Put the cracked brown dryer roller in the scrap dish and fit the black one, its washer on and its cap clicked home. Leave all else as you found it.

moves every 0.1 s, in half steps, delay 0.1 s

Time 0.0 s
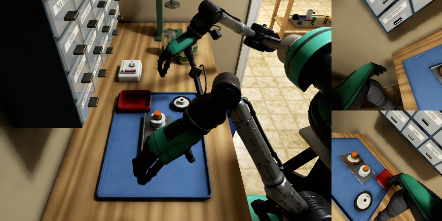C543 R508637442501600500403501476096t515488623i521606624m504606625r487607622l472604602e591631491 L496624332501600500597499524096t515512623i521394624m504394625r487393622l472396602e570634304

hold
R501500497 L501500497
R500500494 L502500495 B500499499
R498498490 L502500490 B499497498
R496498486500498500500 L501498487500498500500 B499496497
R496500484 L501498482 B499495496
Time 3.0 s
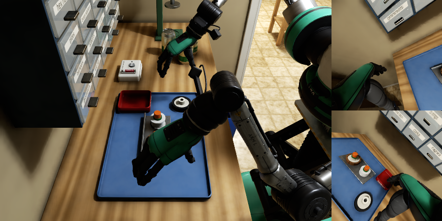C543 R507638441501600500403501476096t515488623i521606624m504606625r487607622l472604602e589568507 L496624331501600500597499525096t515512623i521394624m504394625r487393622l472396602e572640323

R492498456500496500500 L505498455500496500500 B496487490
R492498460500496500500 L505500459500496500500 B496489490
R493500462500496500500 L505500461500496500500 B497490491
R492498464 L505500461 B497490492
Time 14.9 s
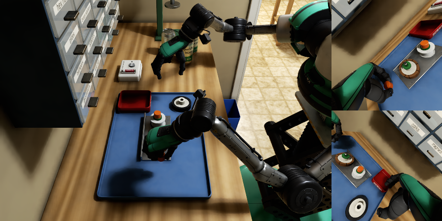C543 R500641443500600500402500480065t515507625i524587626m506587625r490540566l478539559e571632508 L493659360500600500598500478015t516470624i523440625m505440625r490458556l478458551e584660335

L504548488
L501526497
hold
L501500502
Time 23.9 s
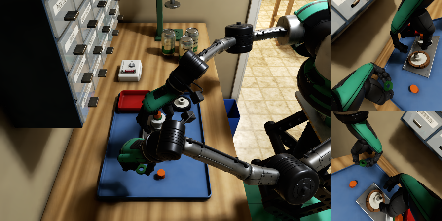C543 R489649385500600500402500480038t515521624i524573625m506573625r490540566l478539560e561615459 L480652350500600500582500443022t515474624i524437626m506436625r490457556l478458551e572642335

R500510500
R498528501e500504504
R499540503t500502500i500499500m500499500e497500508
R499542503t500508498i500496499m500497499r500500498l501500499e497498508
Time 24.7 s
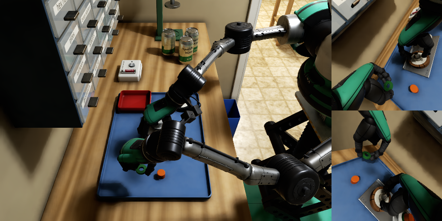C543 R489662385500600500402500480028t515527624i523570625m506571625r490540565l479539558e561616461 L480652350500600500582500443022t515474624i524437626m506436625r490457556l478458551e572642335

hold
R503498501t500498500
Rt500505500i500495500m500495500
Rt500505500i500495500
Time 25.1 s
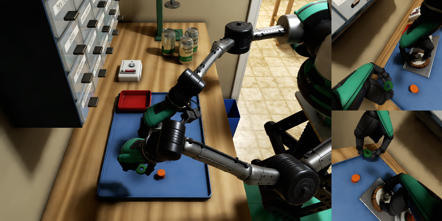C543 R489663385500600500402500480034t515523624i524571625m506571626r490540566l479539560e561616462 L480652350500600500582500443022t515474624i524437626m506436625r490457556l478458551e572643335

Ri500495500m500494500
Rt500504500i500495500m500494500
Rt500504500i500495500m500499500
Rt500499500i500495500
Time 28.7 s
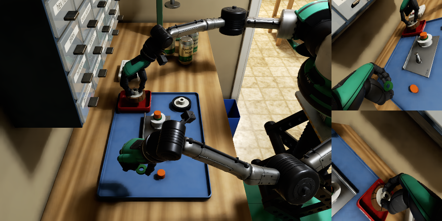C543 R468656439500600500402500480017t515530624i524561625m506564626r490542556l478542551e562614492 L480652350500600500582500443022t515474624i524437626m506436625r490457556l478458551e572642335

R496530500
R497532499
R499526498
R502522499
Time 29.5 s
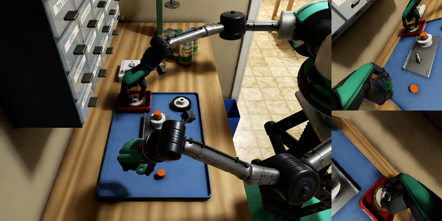C543 R468665439500600500402500481020t515529624i524562625m506565626r490542556l478542551e562618491 L480652350500600500582500443023t514474624i524437626m506435625r490457556l478458551e572642335

Rt500498500i500502500m500502500
Rt500498500i500502500m500502500
Rt500495500i500506500m500506500r500500501l500499501 Lt503488498m500504499
Ri500506500m500505499r500498503l501498503
Ri500505500m500503499r500499506l501498505
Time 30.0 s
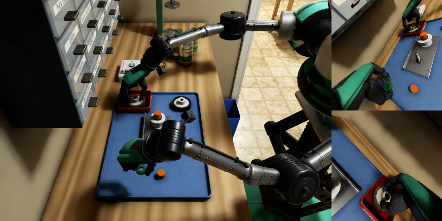C543 R468665438500600500402500480030t515524624i524568625m506571626r491541558l478540552e562618491 L480653350500600500582500443022t515474625i524437626m506435625r490457556l478458551e572642335

hold
Rm500499500r500500503
Ri500501500r500500502l500500502
Rr499500502
Rl500500502
Rr500500502l500500502
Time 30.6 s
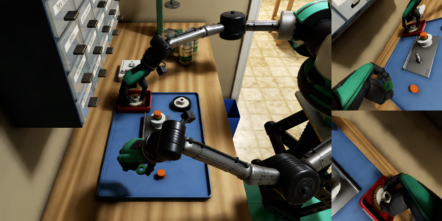C543 R468665438500600500402500480032t515524624i524571625m506571625r490540564l479539558e562618491 L480652350500600500582500443022t515474625i524437626m506435625r490457556l478458551e572642335

R501496502t500497500i500503500m500503500r500500502
R501480502
R504460500
R519442499
R539436499e508470536
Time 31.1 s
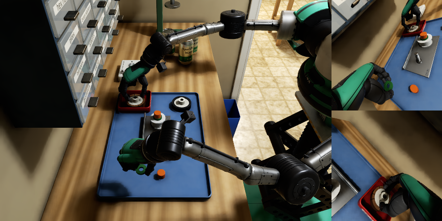C543 R469659438500600500402500480038t515521624i524574625m506573625r490540566l478539559e562616493 L480653350500600500582500443022t515474625i524437626m506435625r490457556l478458551e572642335

R570454497e517478558
R595482495e527494571
R608496494e531500569
R611502495499500498500e530502561
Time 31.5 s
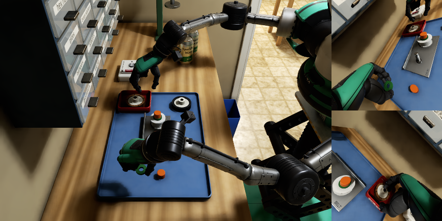C543 R485651437499600500402499481038t515521624i524574625m506574625r490540566l478539559e567613507 L480652350500600500582500443022t515474625i524437626m506435625r490457556l478458551e572642335

R611504495e529502553
R604508494e527502543
R580518495
R552528496
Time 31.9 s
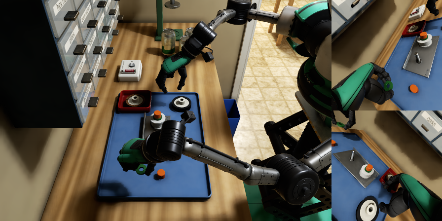C543 R507652436499600500402498481038t515521624i524574625m506574625r490540566l478539559e573614517 L480652350500600500582500443022t515474625i524437626m506435625r490457556l478458551e572642335

R525522498
hold
hold
hold
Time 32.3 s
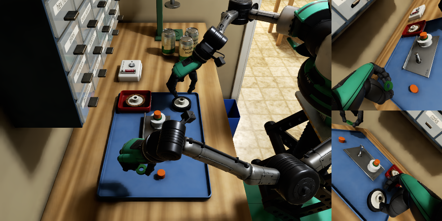C543 R512656436500600500402500481038t515521624i524574625m506574625r490540566l478539559e574615518 L480653350500600500582500443022t515474625i524437626m506435625r490457556l478458551e572642335

R500512500
R500524500t500502500i500498500m500498500
R500530500t501505500i499498500
R500530500t500501500
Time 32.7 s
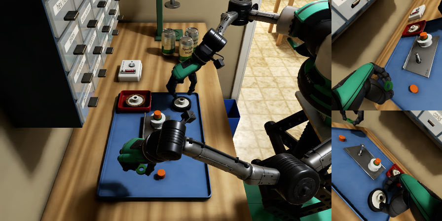C543 R512659436500600500402500481036t515522624i524573625m506573625r490540566l478539559e574617518 L480652350500600500582500443022t515474625i524437626m506435625r490457556l478458551e572642335

R500530500t500505500i500498500m500498500
R500526500t500498500i500499500m500499500
R500516500t500498500
R500504500m500501500
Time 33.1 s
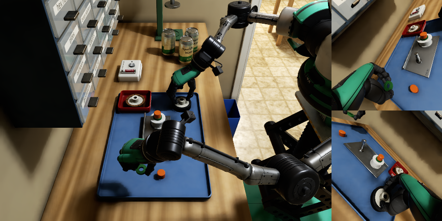C543 R512666436500600500402500481032t515524624i524571625m506571625r490540566l478539559e574619518 L480652350500600500582500443022t515474625i524437626m506435625r490457556l478458551e572642335

hold
Rt500502500i500498500m500497500
Rt500505500i500496500m500495500
hold
Rt500504500i500496500m500495500
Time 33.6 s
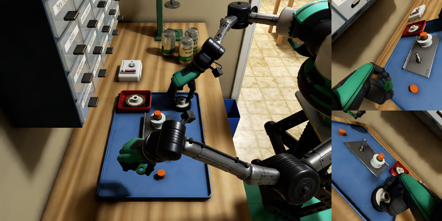C543 R512666436500600500402500481028t515525624i523568625m506568625r490540566l478539559e574619518 L480652350500600500582500443022t515474625i524437626m506435625r490457556l478458551e572642335

Rt500504500i500496500m500495500
Ri500496500m500495500 Lt503488496m500504498
Rt500499500i500496500m500501500
Ri500496500
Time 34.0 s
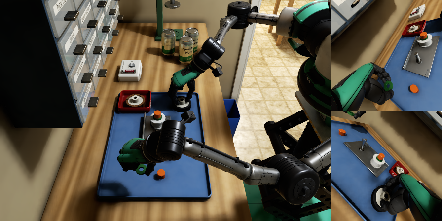C543 R512666436500600500402500481021t515528625i523563625m506564626r490540566l478539559e574619518 L480652350500600500582500443022t516474624i524437626m506436625r490457556l478458551e572642335

Ri500496500
Rt500506499i500499499m500496499
Rt501511498i499497499m500494498r500500498l500500498 Lt500488497m500503499
R500496500r500500497l501500497
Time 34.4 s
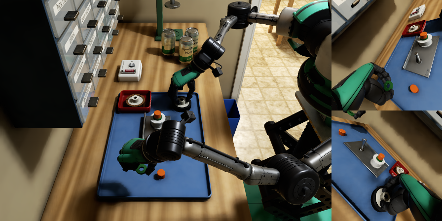C543 R512666436500600500402500481021t515528624i524561625m506564625r490540566l478539559e574619518 L480652350500600500582500443022t517474624i524437626m506436625r490457556l478458551e572642335

R500476500t501511497i499496498m500494498r500500497
R500452500t501512497i499494498m500493498r500500497l501501497
R501426497t501513496r500500497e494464496
R499412492t500514496i499494498m500492497l500500498e492456490
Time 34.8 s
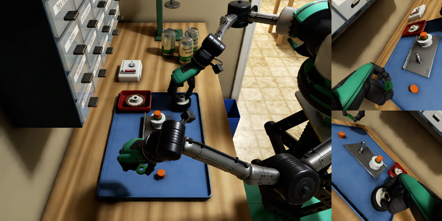C543 R511659436500600500402500481019t516529624i523561625m506564625r490540562l479540555e573615517 L480653350500600500582500443022t516474624i524437626m506436625r490457556l478458551e572642335

R488416470t501516495i499493497m500491496r500501497l500500498
R476434443t501517495i499492497m500490496l500501498
R468466422t501518494r500501497l500501498
R461488410l500501498
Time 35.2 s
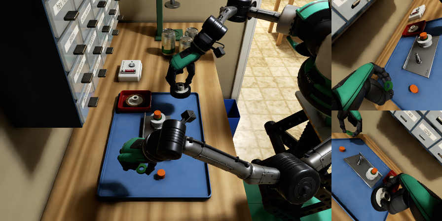C543 R508643427500600500402500480018t515530624i524561624m506564625r490541558l479540553e567609506 L480652350500600500582500443022t516474624i524437626m506436625r490457556l478458551e572642335

R460500408r500501498
R460500408e474488405
R460500408
R462500408
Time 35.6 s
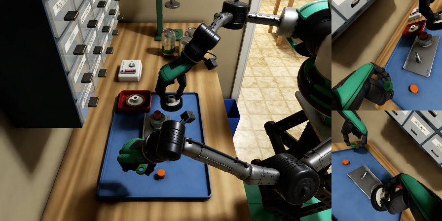C543 R499643407501600500402501480018t516530624i524561624m506564625r490542556l478541551e561607485 L480652350500600500582500443022t516474624i524437626m506436625r490457556l478458551e572642335

R462504408
R461508412e504488394
R471520436e508486421
R482526462e507500454
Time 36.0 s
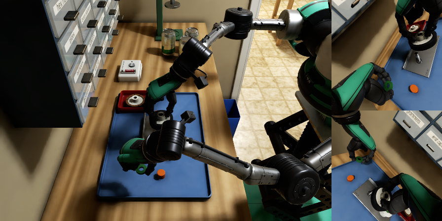C543 R491644388501600500402501480018t516530624i524561624m506564625r490542556l478541551e561605463 L480653350500600500582500443022t516474624i524437626m506436625r490457556l478458551e572642335

R492518486
hold
hold
R500498500
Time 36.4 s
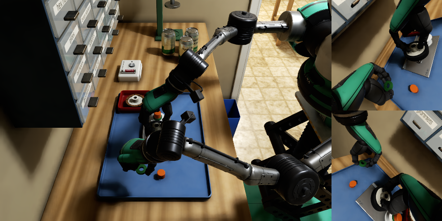C543 R489647385500600500402500481018t516530624i524561624m506564625r490542556l478541551e561606461 L480652350500600500582500443022t516474624i524437626m506436625r490457556l478458551e572642335

hold
R500500500m499489495r499501499l500501500
R501506502
R501510502
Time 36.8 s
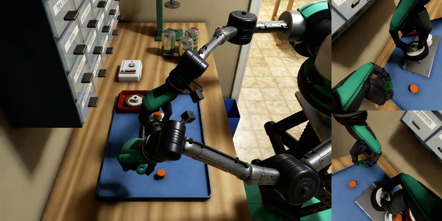C543 R489648385500600500402500481017t516530624i524561624m506563625r490543556l478542551e561606461 L480652350500600500582500443022t516474624i524437626m506436625r490457556l478458551e572642335

R500512500
R500512500
R502514499
R502514499
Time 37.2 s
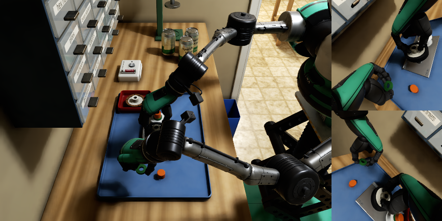C543 R489651385500600500402500481017t516530624i524561624m505563625r489543556l478542551e561608461 L480653350500600500582500443022t516474624i524437626m506436625r490457556l478458551e572642335

R500524500
R500534500
R500538500
R502534499t500518494i499493498
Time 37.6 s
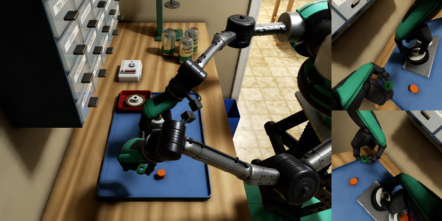C543 R489657385500600500402500481017t516530624i524561624m505563625r489543556l478542551e561611461 L480652350500600500582500443022t516474624i524437626m506436625r490457556l478458551e572643335

R503528501
R501520502t500513496i499495499m500492497
R500510500t500504499i499498499m500497499
Rt500499500i500501500m500501500
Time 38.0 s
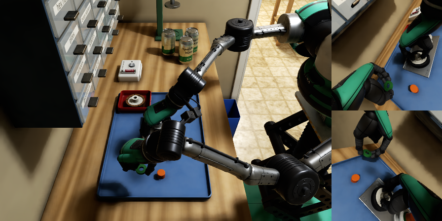C543 R489663385500600500402500481018t516530624i524561625m505563625r489543556l478542551e561614461 L480652350500600500582500443022t516474624i524437626m506436625r490457556l478458551e572642335

Rt500499500i500501500m500501500 Lt500488498i498508498
Rt500499500i500502500m500502500
Rt500498500i500502500m500502500
Rt500495500i500506500m500505500r500499501l500499501
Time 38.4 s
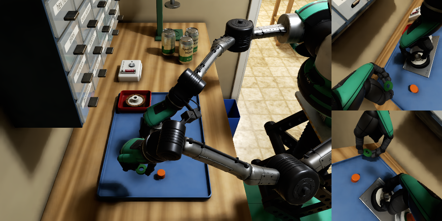C543 R489663385500600500402500481022t516527624i524563625m505566625r489543556l478542551e561614461 L480652350500600500582500443023t515474624i523437626m506436625r490457556l478458551e572642335

Ri500506500r500499502l500500503
Rm501503500r500498506l500499504
Ri500503500r500499504l501498506
hold
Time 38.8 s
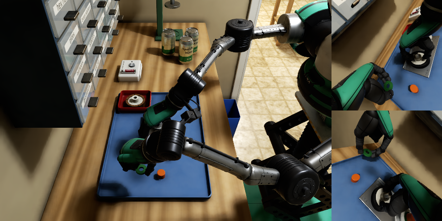C543 R489663385500600500402500481032t515523624i524569625m506570625r490541560l478541554e561614461 L480652350500600500582500443023t515474624i523437626m506436625r490457556l478458551e572642335

Rr501498503l501500502
Rr501498503l501500502
Rr500499503
hold
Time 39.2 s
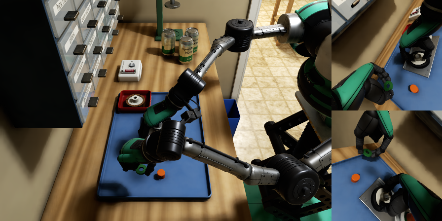C543 R489663385500600500402500481033t515523624i524571625m506570625r490539564l479540559e561614461 L480652350500600500582500443023t514474624i523437626m506436625r490457556l478458551e572642335

Rt500497500i500503500m500504500r500501501l500499501
R500486500t500491500i500509500m500510500r500501501
R500472500t500486500i500514500m500514500r500501501
R503456501t500483500i500517500m500516500e500474500
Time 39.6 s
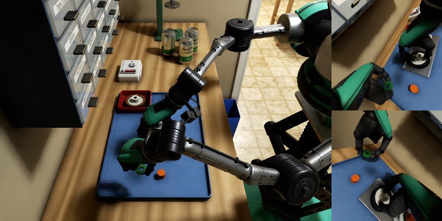C543 R489660385500600500402500481050t515515624i524580625m506580625r490540565l479539560e561612461 L480653350500600500582500443023t514474624i523437626m506436625r490457556l478458551e572642335

R503442503t500487500m500512500e501466502
R504426520
R507422543 L502500504500498500500
R511444573 L506496519500494500500
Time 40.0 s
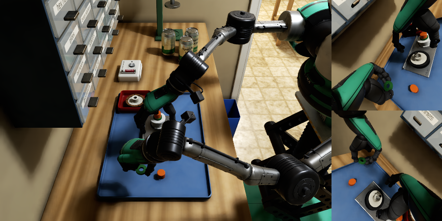C543 R490645389499600500402499481075t515502624i524591625m506592625r490540566l479539560e561605466 L480653350500600501582500443023t514474624i523437626m506436625r490457556l478458551e572643335

R516476597 L511494541500488500500
R517492610e505496612 L516490565498480501500
R520498611e515496610 L521488582498474501500
R520498611 L525488587500472500500
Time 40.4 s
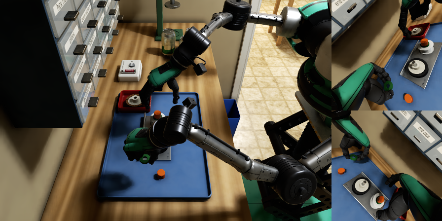C543 R493642411499600500402499481075t515502624i524591625m506592625r490540566l479539560e562604489 L483651363500600500589500455023t514474624i523437626m506436625r490457556l478458551e573648339

R521498608 L525488587502472499500
R521500608 L523494586502472499500
R518500605 L520500578500474500500t502488497i499508498
R516500591e538502571 L514514555500482500500
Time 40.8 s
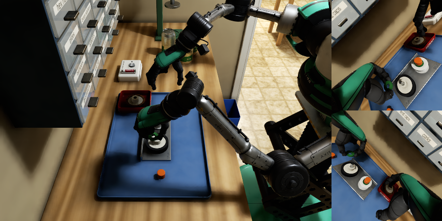C543 R498641434499600499402499481075t515502624i524591625m506592625r490540566l479539560e569606510 L488650381500600500597500475023t515474624i523437626m506436625r490457556l478458551e573651346

R513500568e533498553 L508526529
R506498536 L504522509
hold
hold
